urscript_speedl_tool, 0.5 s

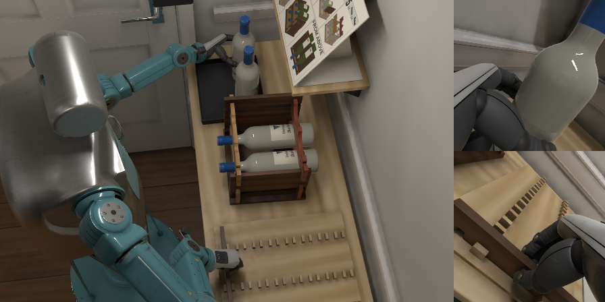R -3 1631 472, 2 100 0, 99 -2 12, 9, tips 15 34 125, 24 58 126, 6 58 126. L 48 1551 1172, 88 40 -25, -28 0 -96, 72, tips 15 -4 124, 21 -91 125, 4 -91 125. Base. Camera 1671, 0 89 46, 100 0 0

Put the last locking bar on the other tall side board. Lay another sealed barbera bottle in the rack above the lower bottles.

speedl(in_tool([0.000, 0.000, -0.019, 0.00, 0.00, 0.00]), a=5) # right
rq_move(255) # right
set_thumb([0.002, 0.011, -0.005]) # right
set_index([-0.001, -0.008, -0.004]) # right
set_middle([0.000, -0.007, -0.004]) # right
speedl(in_tool([0.000, 0.000, 0.000, 0.00, 0.00, 0.00]), a=5) # left
rq_move(114) # left
set_thumb([0.004, -0.065, -0.008]) # left
set_index([-0.002, 0.040, -0.001]) # left
set_middle([0.000, 0.020, -0.002]) # left
set_base([0.000, 0.000, 0.000])
